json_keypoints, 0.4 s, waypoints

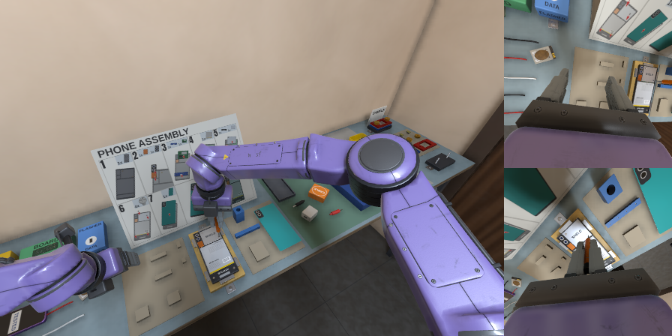R 545 -14 895, 0 0 -100, -26 -97 0, 11. L 456 224 909, 49 -3 -87, 22 -96 15, 70. Base. Camera 132 -19 1449, 73 -17 -66, -22 -97 0
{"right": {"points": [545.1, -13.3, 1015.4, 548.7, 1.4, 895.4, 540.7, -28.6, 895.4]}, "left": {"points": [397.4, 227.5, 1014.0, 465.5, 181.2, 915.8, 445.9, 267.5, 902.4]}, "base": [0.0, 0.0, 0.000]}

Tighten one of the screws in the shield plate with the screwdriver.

{"right": {"points": [544.5, -11.2, 1015.1, 537.4, -3.5, 895.2, 551.3, -17.9, 895.1]}, "left": {"points": [397.5, 227.7, 1014.0, 465.5, 181.2, 915.9, 445.9, 267.4, 902.3]}}
